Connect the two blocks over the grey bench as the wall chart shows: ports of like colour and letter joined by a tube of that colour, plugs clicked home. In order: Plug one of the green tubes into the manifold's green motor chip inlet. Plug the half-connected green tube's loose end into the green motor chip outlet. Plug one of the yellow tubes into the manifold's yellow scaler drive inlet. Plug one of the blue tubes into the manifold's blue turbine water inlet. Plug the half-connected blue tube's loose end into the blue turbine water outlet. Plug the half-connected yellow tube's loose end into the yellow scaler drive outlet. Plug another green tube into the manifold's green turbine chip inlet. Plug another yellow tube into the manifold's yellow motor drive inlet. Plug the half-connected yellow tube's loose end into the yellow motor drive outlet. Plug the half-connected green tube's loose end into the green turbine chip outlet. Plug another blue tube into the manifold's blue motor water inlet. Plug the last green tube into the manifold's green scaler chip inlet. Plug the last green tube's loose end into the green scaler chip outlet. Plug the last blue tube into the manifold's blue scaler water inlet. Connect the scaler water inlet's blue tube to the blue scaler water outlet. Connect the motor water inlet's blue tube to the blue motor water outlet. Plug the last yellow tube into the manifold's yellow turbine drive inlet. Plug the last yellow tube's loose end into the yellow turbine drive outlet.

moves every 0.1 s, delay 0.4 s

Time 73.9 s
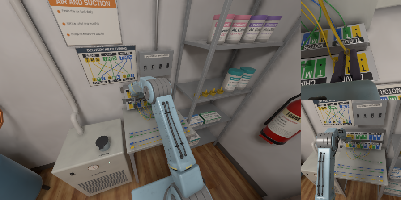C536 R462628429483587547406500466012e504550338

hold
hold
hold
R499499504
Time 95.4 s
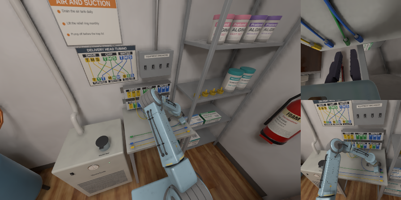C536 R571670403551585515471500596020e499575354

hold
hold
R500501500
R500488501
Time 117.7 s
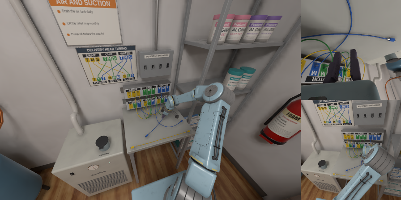C536 R523656395471595506482500402023e573557339

R470514479497469510500
R470513480495470509500
R471513482495471508500
R475512484495476507500
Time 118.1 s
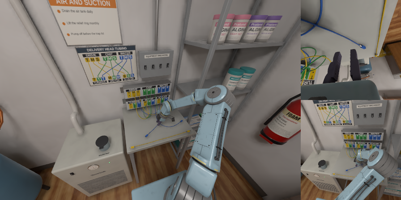C536 R510661382464593489529500404023e577565342

R481509488496482505500
R489505493498489502500
R496501497499496501500
R500500499
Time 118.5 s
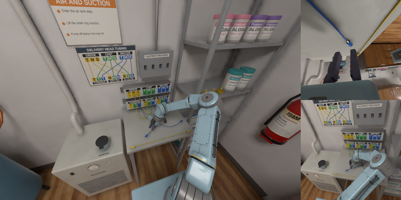C536 R499666375462587469563500422023e576576350

hold
hold
hold
R496511494500499500500
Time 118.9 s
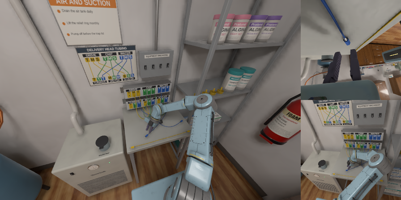C536 R495668372464585461573500432023e573582354

R491522489500498500500
R491524490
R495519494500499500478
R498511497
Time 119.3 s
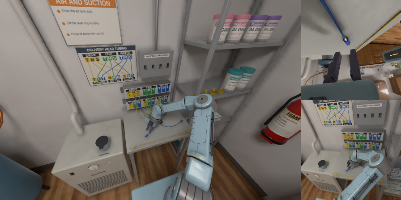C536 R495668372464585461573500432023e573582354

hold
hold
hold
hold
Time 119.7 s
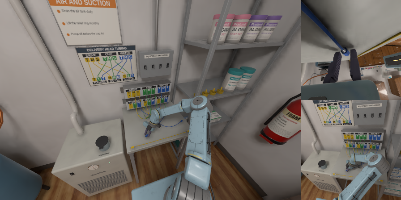C536 R492677368464584460574500433020e570587357

R500497500
R503485503
R506472508501501500500
R511465516501507499500e513478486
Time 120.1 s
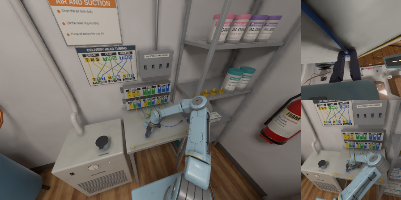C536 R492678368464585460574500433013e570588358

R515463525502515499500
R520463534503523499500
R523463540504528498500
R525462543504530497500
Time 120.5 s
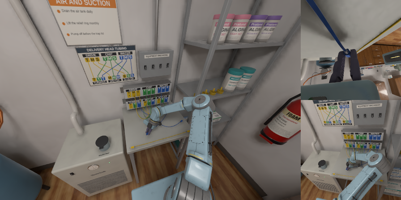C536 R494669370464585462573500432013e571584356

R525463543504530497500
R525463543504530497500
R524464543503530496500
R524463544503530495500
